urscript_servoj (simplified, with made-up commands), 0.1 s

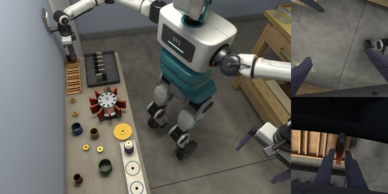R joints 94 72 -101 78 -87 83 -149, 465 -519 916, 0 0 -100, -42 -91 0, 24. L joints 35 119 -25 100 116 -99 -3, 275 549 1127, 0 0 -100, 0 -100 0, 128. Torso joints 380. Base. Camera 739 494 1812, -39 -45 -80, -79 62 4
right: servoj([1.6412, 1.2508, -1.7629, 1.3541, -1.5203, 1.4506, -2.6090])
right: rq_move(208)
left: servoj([0.6176, 2.0828, -0.4374, 1.7473, 2.0231, -1.7208, -0.0523])
left: rq_move(0)
set_torso([0.380])
set_base([0.000, 0.000, 0.0000])

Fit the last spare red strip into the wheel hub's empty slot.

right: rq_move(255)
